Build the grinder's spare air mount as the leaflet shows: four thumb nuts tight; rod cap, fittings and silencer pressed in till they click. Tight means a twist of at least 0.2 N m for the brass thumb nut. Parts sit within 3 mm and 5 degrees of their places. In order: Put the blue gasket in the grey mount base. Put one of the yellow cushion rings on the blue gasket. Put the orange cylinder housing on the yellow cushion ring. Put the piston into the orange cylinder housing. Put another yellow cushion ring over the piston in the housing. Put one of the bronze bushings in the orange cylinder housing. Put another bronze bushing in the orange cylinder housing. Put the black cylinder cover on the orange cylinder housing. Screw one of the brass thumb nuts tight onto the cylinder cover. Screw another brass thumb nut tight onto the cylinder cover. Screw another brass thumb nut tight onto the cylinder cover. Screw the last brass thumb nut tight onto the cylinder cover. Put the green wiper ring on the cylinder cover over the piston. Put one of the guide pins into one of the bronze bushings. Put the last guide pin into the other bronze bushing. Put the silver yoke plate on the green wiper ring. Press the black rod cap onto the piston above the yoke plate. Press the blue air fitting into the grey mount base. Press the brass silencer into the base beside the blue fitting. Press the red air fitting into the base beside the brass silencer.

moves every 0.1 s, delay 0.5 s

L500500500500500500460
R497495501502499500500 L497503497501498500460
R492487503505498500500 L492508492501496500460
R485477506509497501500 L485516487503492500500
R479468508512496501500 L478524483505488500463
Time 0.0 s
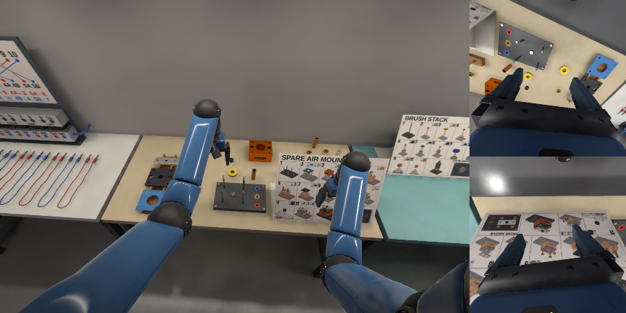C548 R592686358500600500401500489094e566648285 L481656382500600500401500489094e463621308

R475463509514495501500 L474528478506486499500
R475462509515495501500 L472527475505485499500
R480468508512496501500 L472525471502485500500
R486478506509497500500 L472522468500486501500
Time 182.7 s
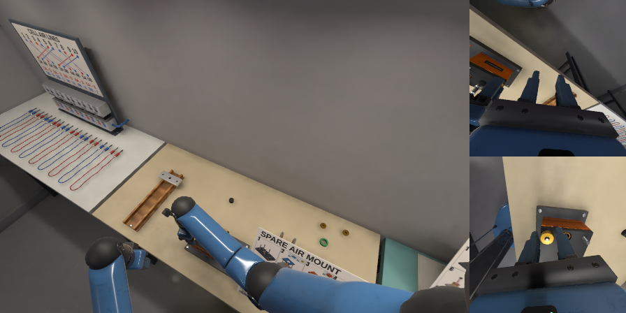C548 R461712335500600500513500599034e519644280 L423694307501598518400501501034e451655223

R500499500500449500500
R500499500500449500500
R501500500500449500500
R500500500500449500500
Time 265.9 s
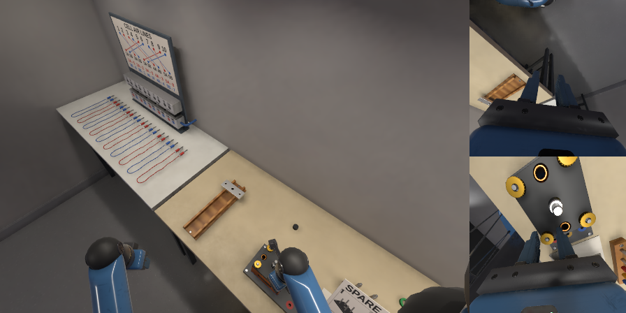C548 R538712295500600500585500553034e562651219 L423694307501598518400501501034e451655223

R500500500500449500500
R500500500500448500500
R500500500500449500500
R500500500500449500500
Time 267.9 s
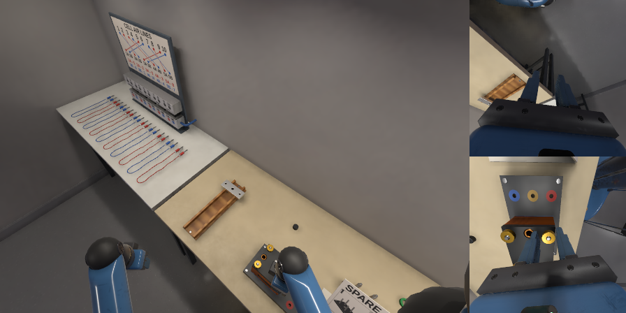C548 R538712295500600499457500410034e562651219 L423694307501598518400501501034e451655223

R500500499500449500500
R500500500500449500500
R500499500500449500500
R500499500500451500483
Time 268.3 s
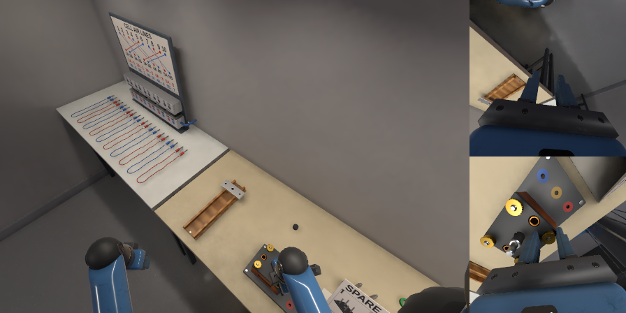C548 R538712295500600500534500406034e562651219 L423694307501598518400501501034e451655223

R500500500500463500500
R500500500500479500500
R500500500500498500500
R500500500500515500500
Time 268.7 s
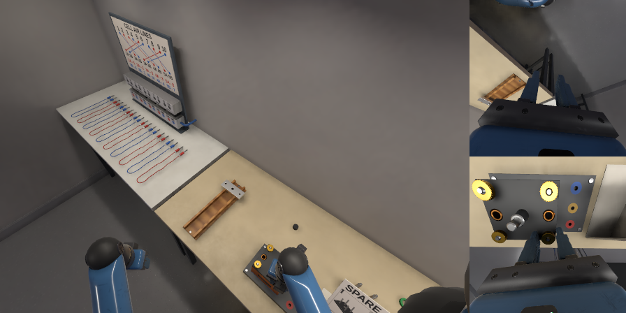C548 R538712295500600500591500458034e562651219 L423694307501598518400501501034e451655223

R500500500500532500500
R500500500500545500492
R500500500500551500500
R500500500500552500500
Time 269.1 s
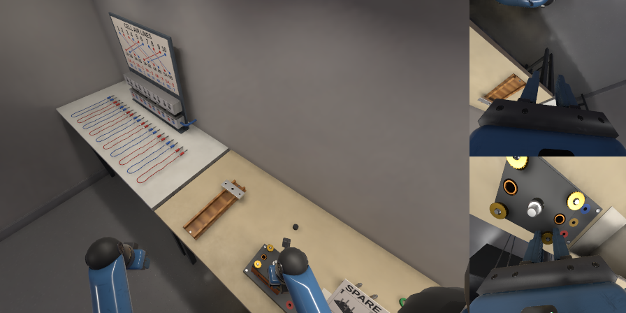C548 R538712295500600500600500502023e562651219 L423694307501598518400501501034e451655223

R500500500500551500500
R500500500500551500500
R499500501500551500500
R499500501500551500500
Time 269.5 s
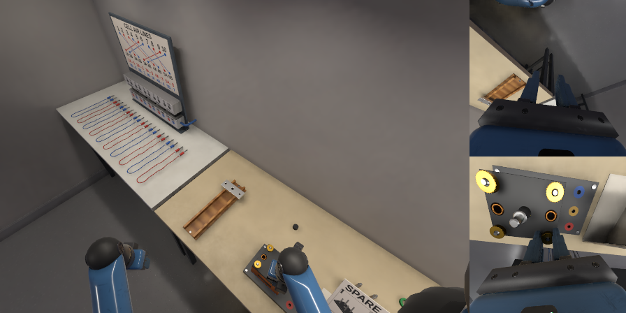C548 R538712295500600500587500451022e562651219 L423694307501598518400501501034e451655223

R499500501500551500500
R499500501500552500500
R499500501500552500500
R499500502500551500500
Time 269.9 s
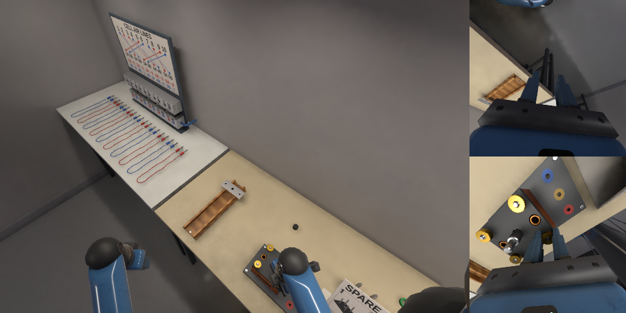C548 R538712295500600500526500403022e562651219 L423694307501598518400501501034e451655224

R499500502500551500500
R500500502500551500500
R500500502500552500500
R500500502500552500500
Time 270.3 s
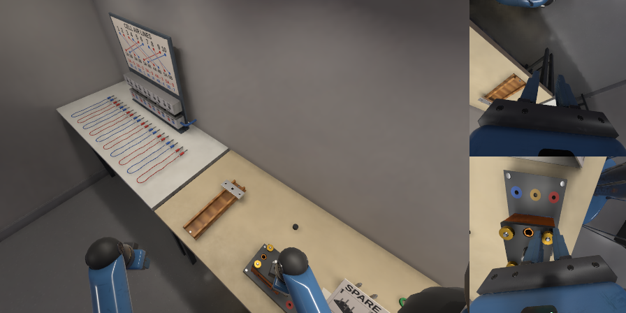C548 R538712295500600500450500414022e562651219 L423694307501598518400501501034e451655224

R500500502500551500500
R500500502500551500500
R500500502500552500500
R501500502500552500500
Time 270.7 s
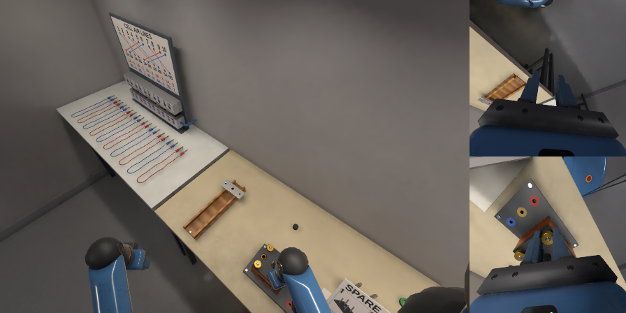C548 R538712295500600500403500474022e562651219 L423694307501598518400501501034e451655224

R501500502500551500500
R501500502500551499500
R501500502500552499500
R501500502500551500500
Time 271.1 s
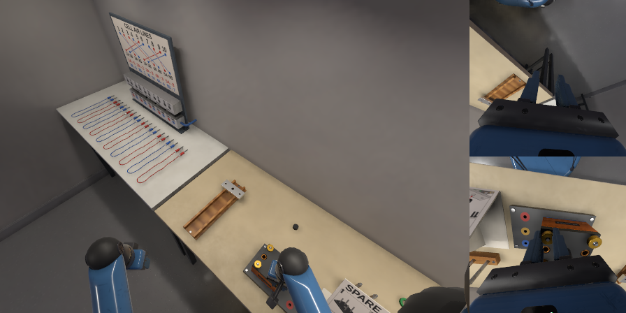C548 R538712295500600500414500550022e562651219 L424694307501598518400501501034e451655224

R501500502500551500500
R502500501500552499500
R502500501500552499500
R501500501500549500514
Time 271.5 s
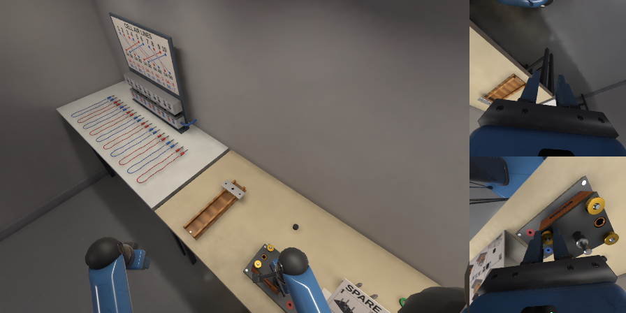C548 R538712295500600500475500597022e562651219 L424694307501598518400501501034e451655224

R501500501500537500512
R501500500500522499500
R501500500500510499500
R500500500500503500500
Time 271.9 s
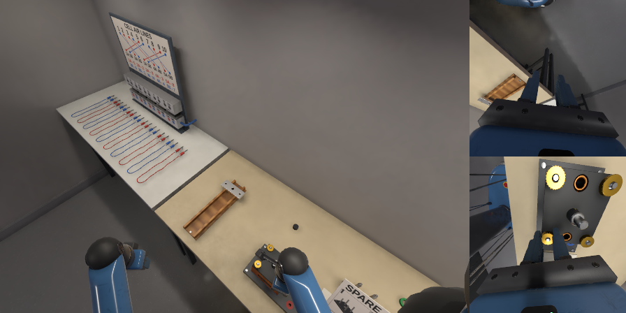C548 R538712295500600500551500586022e562651219 L424694307501598518400501501034e451655224

R500500500
hold
hold
hold
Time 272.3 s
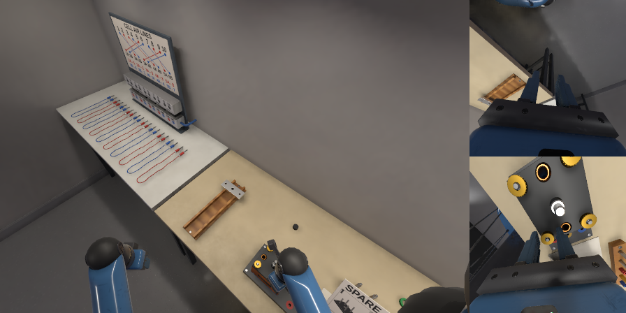C548 R538712295500600500585500553034e562651219 L423694307501598518400501501034e451655223

R500500500500492500500
R500500500500481500500
R500500500500467500500
R500499500500455500500
R500499500500450500500
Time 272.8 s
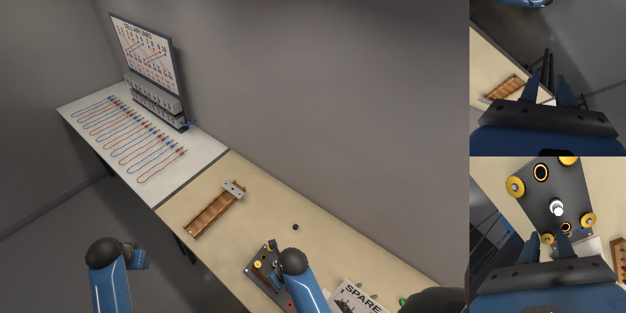C548 R538712295500600500586500552034e562651219 L424694307501598518400501501034e451655223

R500500500500449500500
R500500500500449500500
R500500500500448500500
R500500500500448500500
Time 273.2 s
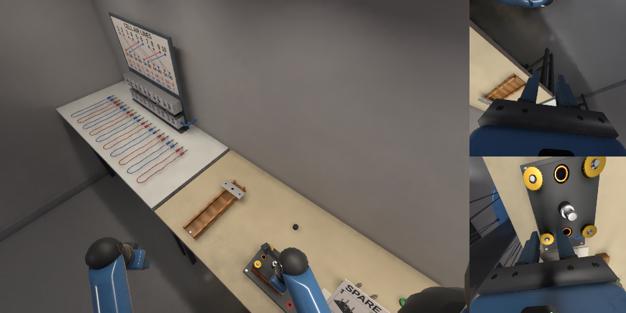C548 R538712295500600500560500580034e562651219 L423694307501598518400501501034e451655223

R500500500500449500500
R500500500500449500500
R500500500500449500500
R500499500500449500500
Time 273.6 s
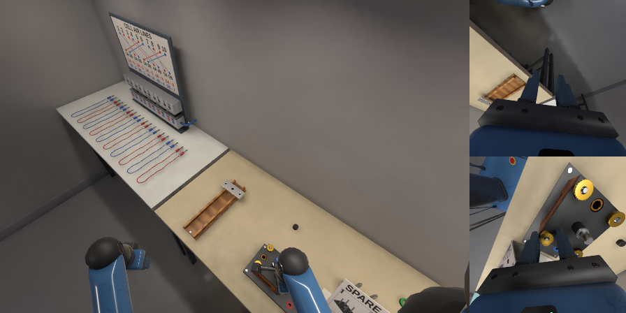C548 R538712295500600500486500599034e562651219 L423694307501598518400501501034e451655223

R500499500500449500500
R500500500500449499500
R500500500500449499500
R500500500500448500500
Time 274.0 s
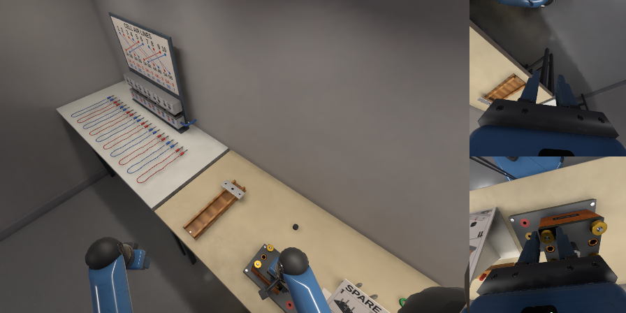C548 R538712295500600500420499560034e562651219 L423694307501598518400501501034e451655223

R500500500500449500500
R500500499500449500500
R500500499500449500500
R500499500500449500500
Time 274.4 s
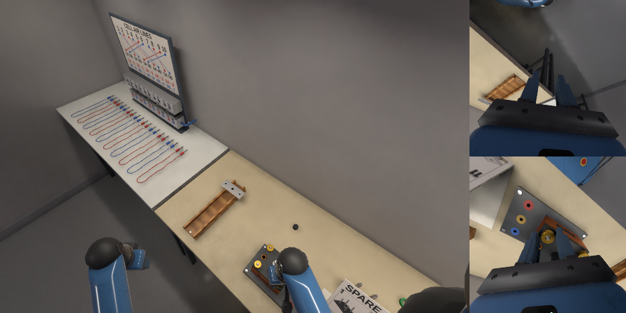C548 R538712295500600500401500486034e562651219 L423694307501598518400501501034e451655223

R500499500500448500500
R500500500500448500500
R500500500500449500500
R500500500500449500500
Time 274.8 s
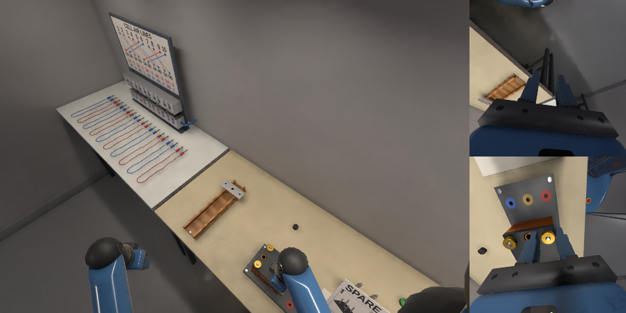C548 R538712295500600500440500420034e562651219 L423694307501598518400501501034e451655223

R500500500500449500500
R500500500500449500500
R500500500500449500500
R500500500500448500500
